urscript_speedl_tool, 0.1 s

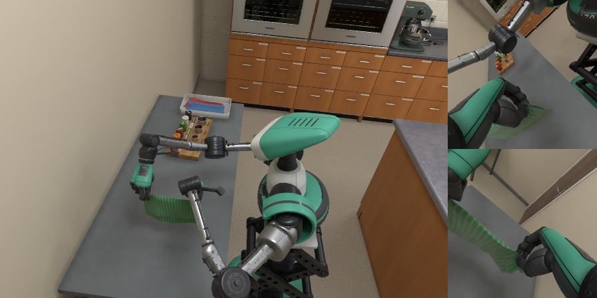R -235 967 898, -6 100 1, -10 1 -99, 0, tips 16 42 122, 23 55 125, 6 53 124, -10 43 56, -22 42 51. L -41 964 873, -4 100 1, -9 0 -100, 0, tips 16 -43 122, 23 -57 124, 5 -55 124, -10 -43 56, -22 -42 51. Base. Camera 1190, 4 62 78, 100 -7 0

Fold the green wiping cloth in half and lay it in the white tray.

speedl(in_tool([0.000, 0.000, 0.000, 0.00, 0.00, 0.00]), a=5) # right
rq_move(255) # right
set_thumb([0.000, 0.000, 0.000]) # right
set_index([0.000, 0.000, 0.000]) # right
set_middle([0.000, 0.000, 0.000]) # right
set_ring([0.000, 0.000, 0.000]) # right
set_little([0.000, 0.000, 0.000]) # right
speedl(in_tool([0.000, 0.000, 0.000, 0.00, 0.00, 0.00]), a=5) # left
rq_move(255) # left
set_thumb([0.000, 0.000, 0.000]) # left
set_index([0.000, 0.000, 0.000]) # left
set_middle([0.000, 0.000, 0.000]) # left
set_ring([0.000, 0.000, 0.000]) # left
set_little([0.000, 0.000, 0.000]) # left
set_base([0.000, -0.231, -0.01])
